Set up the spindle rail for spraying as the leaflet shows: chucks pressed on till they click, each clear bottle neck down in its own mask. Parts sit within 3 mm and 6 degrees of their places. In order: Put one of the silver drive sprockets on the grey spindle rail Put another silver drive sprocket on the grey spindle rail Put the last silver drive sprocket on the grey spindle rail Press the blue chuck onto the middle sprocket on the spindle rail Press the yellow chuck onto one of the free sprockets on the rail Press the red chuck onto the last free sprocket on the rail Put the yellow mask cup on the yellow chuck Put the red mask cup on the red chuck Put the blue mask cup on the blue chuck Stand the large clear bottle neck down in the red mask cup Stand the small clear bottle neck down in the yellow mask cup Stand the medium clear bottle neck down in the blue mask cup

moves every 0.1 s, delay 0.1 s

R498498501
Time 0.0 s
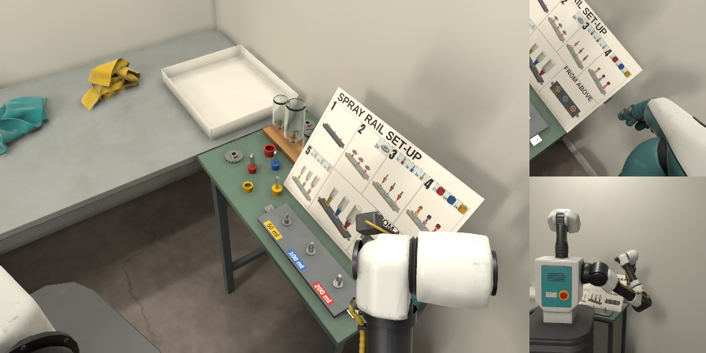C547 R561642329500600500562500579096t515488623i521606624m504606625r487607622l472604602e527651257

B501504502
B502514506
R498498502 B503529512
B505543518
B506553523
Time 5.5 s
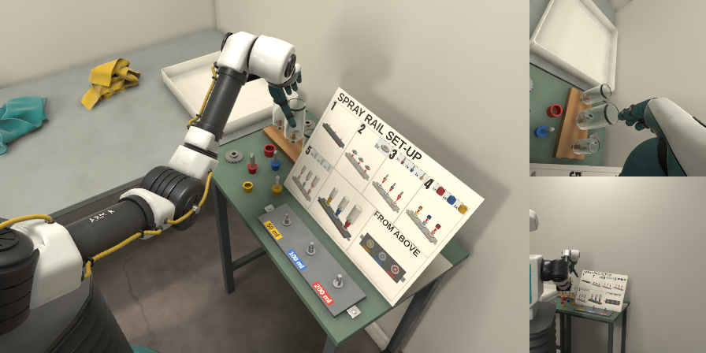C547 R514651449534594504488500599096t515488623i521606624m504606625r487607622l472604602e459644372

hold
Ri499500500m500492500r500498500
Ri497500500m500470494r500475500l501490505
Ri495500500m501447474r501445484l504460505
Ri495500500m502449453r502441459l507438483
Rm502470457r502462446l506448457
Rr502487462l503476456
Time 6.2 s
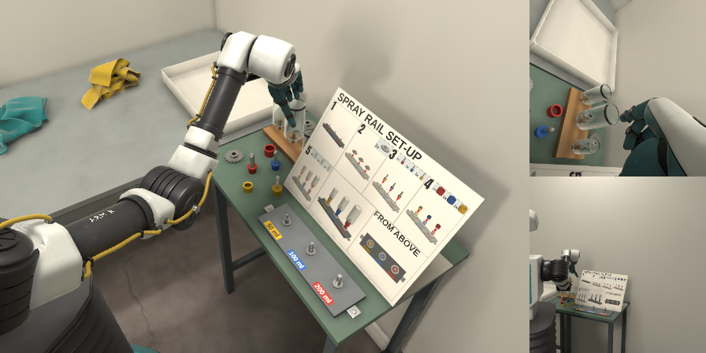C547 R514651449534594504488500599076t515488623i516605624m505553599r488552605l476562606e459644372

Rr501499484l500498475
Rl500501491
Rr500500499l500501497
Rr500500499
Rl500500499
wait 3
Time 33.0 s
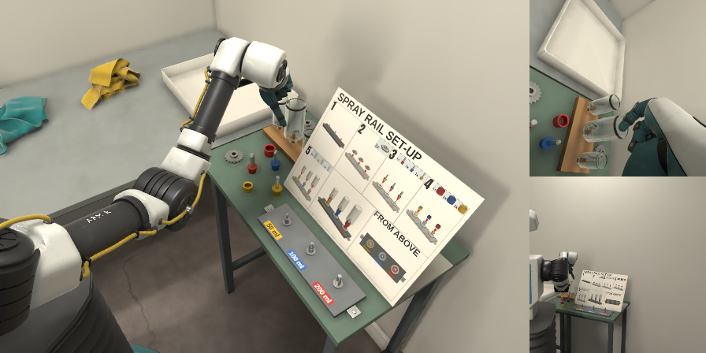C547 R507658454533594507480500598048t515501624i515585619m506543575r490540566l478539560e454646373

R466539523501487500500t501511483i502490495
R469541521501487500500t501510487i501497499
R471544518501486500500t501512493i501496500
R472545517500487500500t499501500i500497499m500500499l501500499
R473548514500488500500t500507498i501490497m500500497r500500498l501500498
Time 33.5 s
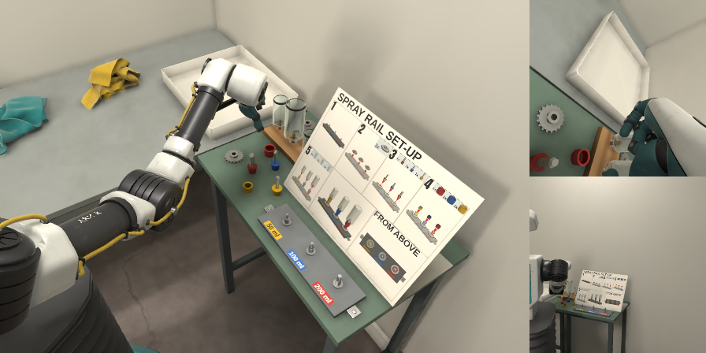C547 R493677465531594514460500592024t517518607i517572607m506543575r490540566l478539560e447648374

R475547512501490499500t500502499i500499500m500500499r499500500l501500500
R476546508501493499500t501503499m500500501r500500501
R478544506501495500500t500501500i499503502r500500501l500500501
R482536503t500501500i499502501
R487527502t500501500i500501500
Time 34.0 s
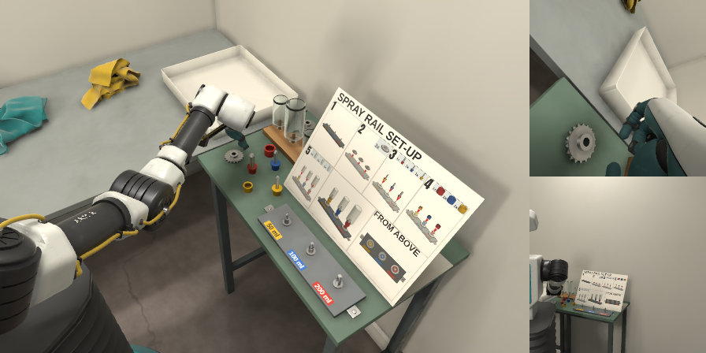C547 R482699471529594518447500585018t517523606i517569607m506543574r490540566l479539560e443649375

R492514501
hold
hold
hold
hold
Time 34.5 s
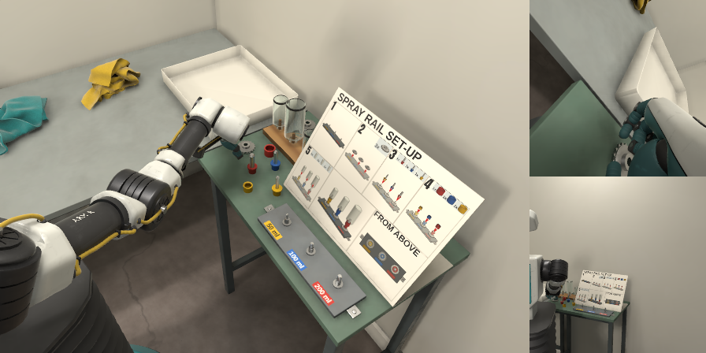C547 R478707472529594519446499584017t517524606i517570607m506543574r490540566l479539560e442649375

hold
R499497499500499499500
R500493500500497499500
R501487500501495499500
R505480501502492498500
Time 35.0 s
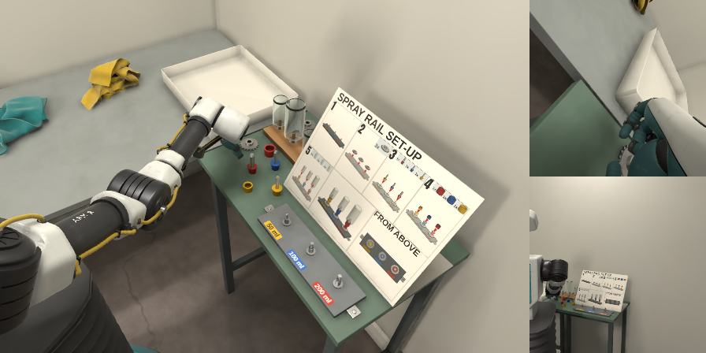C547 R478707472529594519445500583017t517524606i517570607m506543574r490540566l479539560e442649375

R508477502502489497500
R512476502503488496500
R515478502503488496500
R513483500502490497500
R510486500501492498500
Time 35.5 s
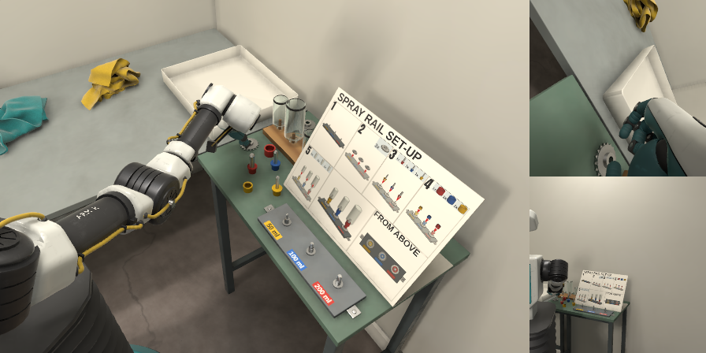C547 R483698473529591528432500573017t517524606i517570607m506543574r490540566l479539560e447645376

R504493499501495499500
hold
hold
hold
R499498499
R499498498
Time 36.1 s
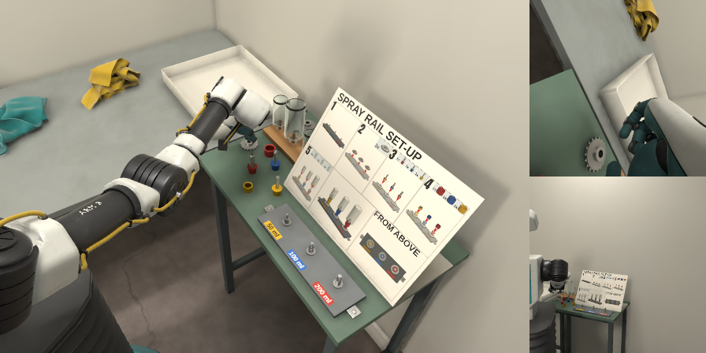C547 R486695473529591531426500568017t517524606i517570607m506543574r490540566l479539560e450641377

R499498497 B501499501
R499498496500501500500 B502499503
R500498495 B503498504
R501499493 B504498505
R501499491500501500500 B505497506
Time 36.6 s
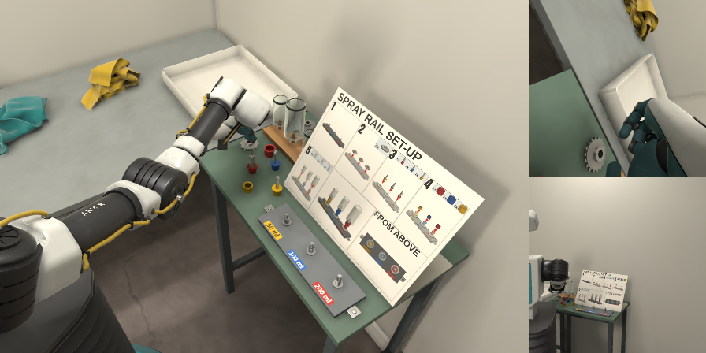C547 R486694473529591531426500568017t517524606i517570607m506543574r490540566l479539560e450643377

R501498490500502500500 B506497507
R500498489 B506496508
R501498488500502499500 B507496509
R501499486500502500500 B508495511
R502499485500503500500 B509495511
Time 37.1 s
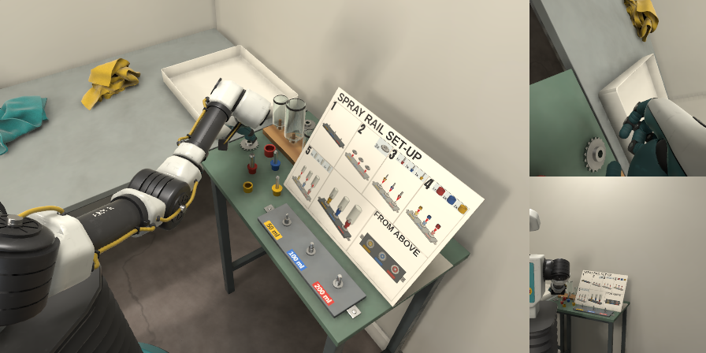C547 R486694473529590532426500568017t517524606i517570607m506543574r490540566l479539560e451650377

R502498484500503500500 B510495512
R502498483499503500500 B510494513
R501498482499503500500 B511493514
R502499480500503500500 B511493515
R503499479500503500500 B512494515
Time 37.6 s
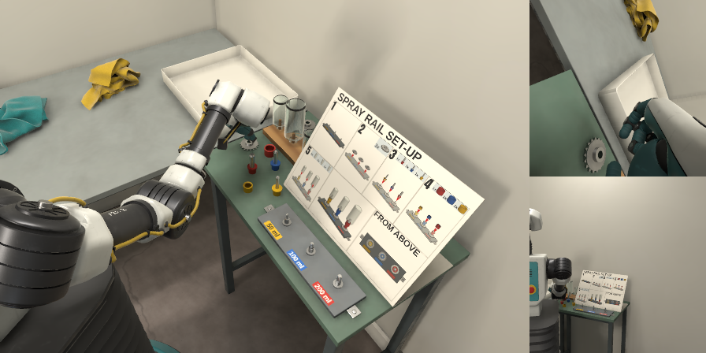C547 R486694474529591531426500568017t517524606i517570607m506543574r490540566l479539560e452658377

R503499479500503500500 B513493516
R503498479500504500500 B513492517
R504499478500504500500 B514492518
R504498476500504500500 B514492518
R503498475500504499500 B515492519
